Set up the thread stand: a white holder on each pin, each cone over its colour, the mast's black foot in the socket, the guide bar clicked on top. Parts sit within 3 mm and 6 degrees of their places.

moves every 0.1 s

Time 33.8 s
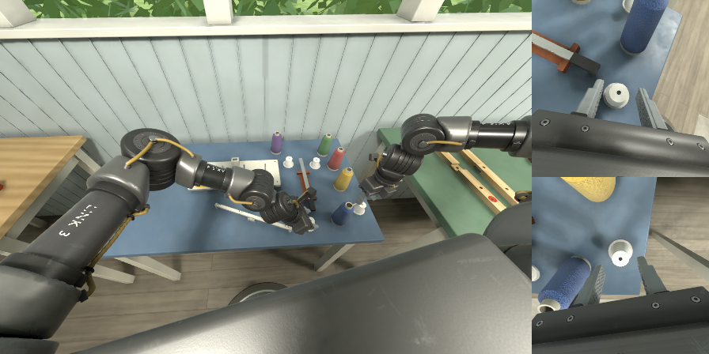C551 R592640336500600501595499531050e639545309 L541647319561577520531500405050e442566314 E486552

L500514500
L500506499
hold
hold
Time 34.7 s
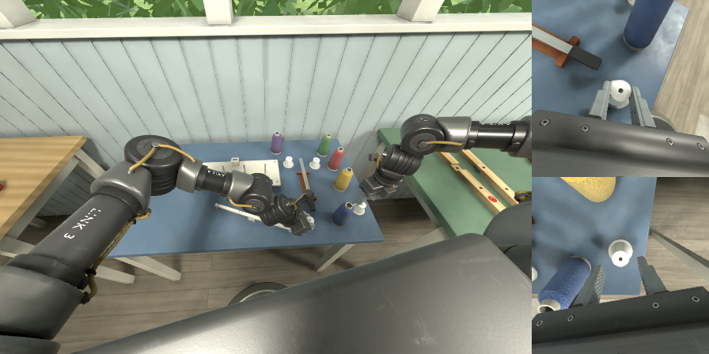C551 R592641336500600501595500531050e639545309 L539649320560577520532500405028e441568314 E486552

L473481515500495501500
L461480521500492501500
L454482525499490501500
L452485525499490501500
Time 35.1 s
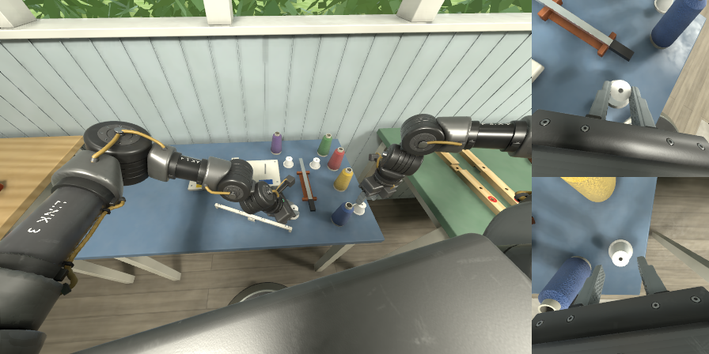C551 R592640336500600501595499531050e639545309 L523641329557578527543500410028e429561315 E486552

L452487527499490501500
L453488526499490501500
L452489526500490501500e464484493
L451490526500490501500e467484491
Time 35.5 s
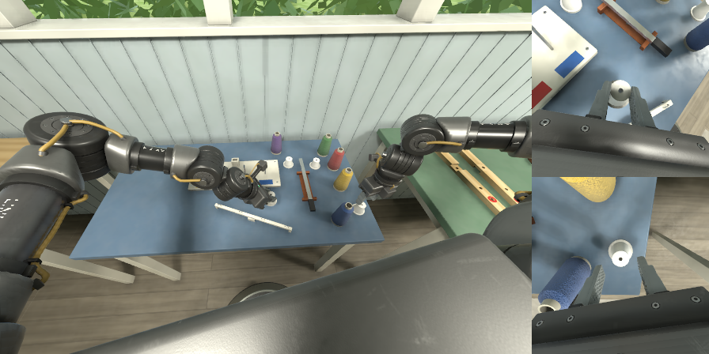C551 R592641336500600501595500531050e639546309 L502636340551579534556500417028e412555313 E486552

L452490527500490501500
L453489527500490500500
L452488527500489500500
L452489527500489500500
